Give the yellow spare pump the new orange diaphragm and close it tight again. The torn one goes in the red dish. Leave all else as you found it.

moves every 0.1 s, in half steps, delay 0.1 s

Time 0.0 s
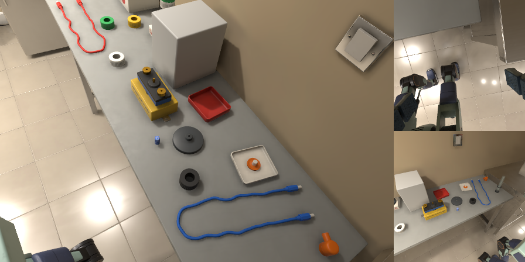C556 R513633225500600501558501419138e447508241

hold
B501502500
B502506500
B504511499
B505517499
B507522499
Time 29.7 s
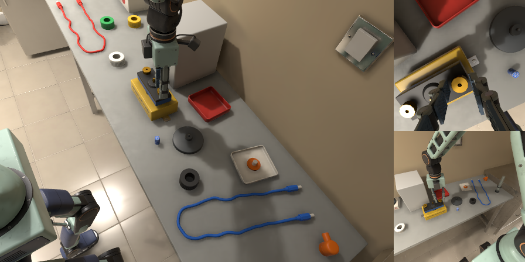C556 R491642385500600500510500401036e450521327

R500500500501616498500
R500500500501606498480
R500500500500566500500
R500500500500522500500
hold
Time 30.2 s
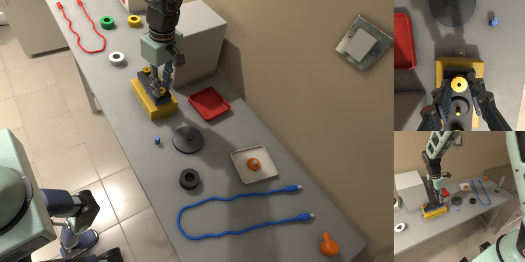C556 R491642385500600500432500427027e445521330

hold
hold
R500500500500492500500
R500500500498454499500
R500500500498412499500e524500483
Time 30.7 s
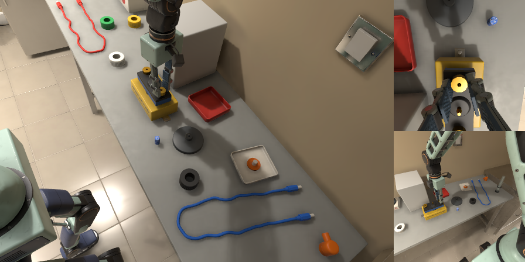C556 R491642385500600500437500422026e446521330

R500500500499392502500
R500500500499390502500
R500500500499386502500
R500500500497388501500
R500500500498388499500
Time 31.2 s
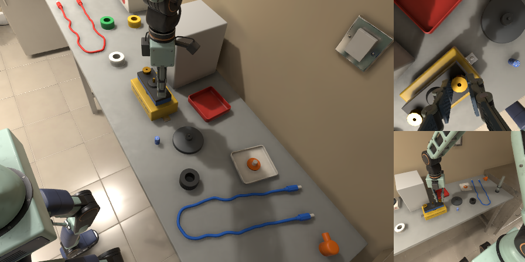C556 R491642385500600500523500403026e452521325

R500500500500388500500
R500500500500390500500
R499500502500390500500
R499500502499390502500
R499500502498388499500
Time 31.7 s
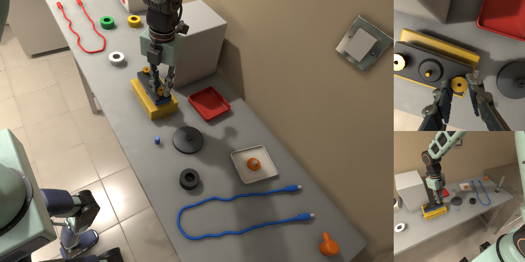C556 R491642385500600500596500471026e457522321

R499500502500390500500
R500500500500390500500
R500500500500390500500
R499500502499388502500
R499500502499388502500
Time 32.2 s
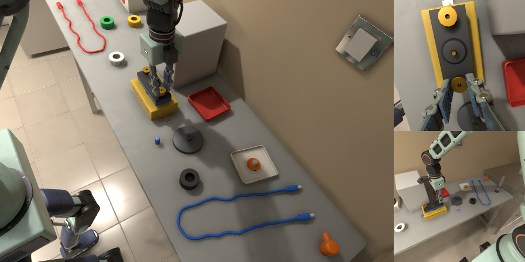C556 R491642385500600500564500577025e465525315

R499500502500390500500
R500502500500390500500
R499500502500396500500e534518479
R499494502500438500500
R499490502500478500500
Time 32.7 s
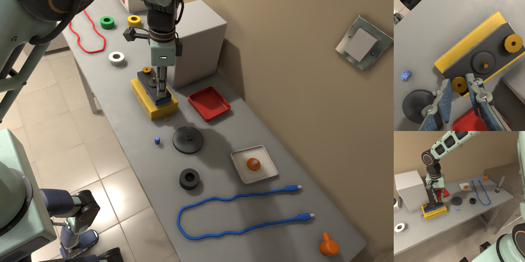C556 R491642385500600500477500597025e472528311

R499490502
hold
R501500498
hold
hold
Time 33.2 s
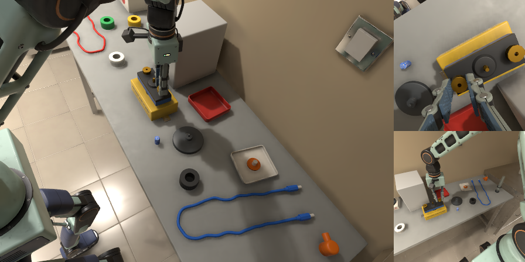C556 R491640385500600500467500594025e473528310

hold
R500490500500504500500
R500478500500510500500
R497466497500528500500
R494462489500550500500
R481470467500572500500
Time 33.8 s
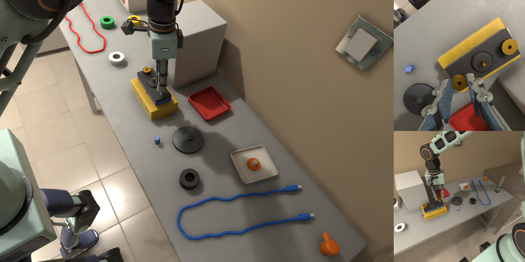C556 R491635385500600500482500598026e470526309

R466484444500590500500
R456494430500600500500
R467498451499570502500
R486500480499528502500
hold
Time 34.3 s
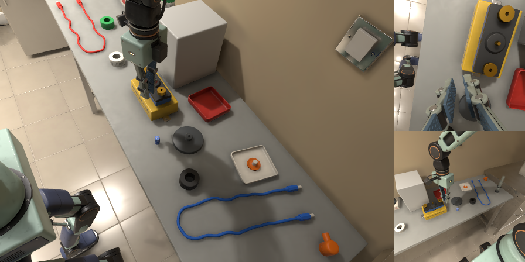C556 R483632372500600500551500586016e453515304

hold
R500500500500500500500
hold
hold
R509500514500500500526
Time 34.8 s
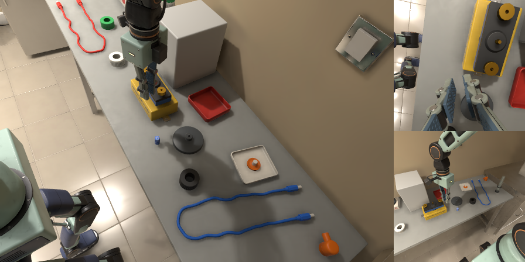C556 R483632371500600500552500585016e453515304

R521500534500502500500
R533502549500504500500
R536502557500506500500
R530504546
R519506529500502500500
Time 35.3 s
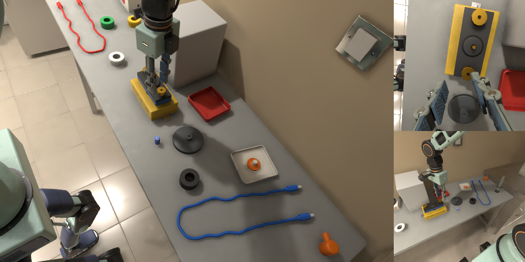C556 R490632382500600500555500584042e460520310

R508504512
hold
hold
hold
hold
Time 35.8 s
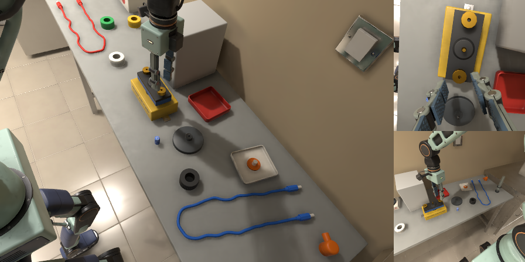C556 R492633385500600500555500583042e463522312

R499518502
R499538502
R499546502
R500538500
R498522499
